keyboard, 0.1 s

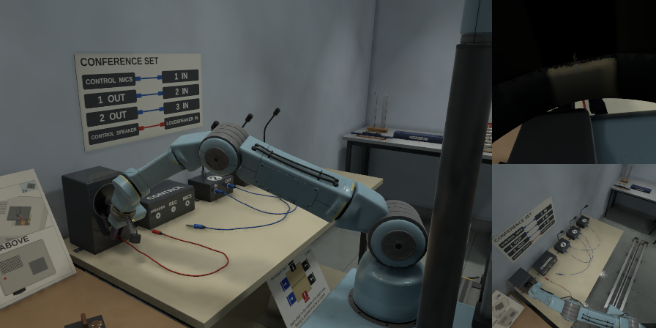R -383 518 1053, -40 87 28, 58 0 81, 15. Base. Camera 568, 0 27 96, 100 0 0

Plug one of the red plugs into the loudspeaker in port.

> z8
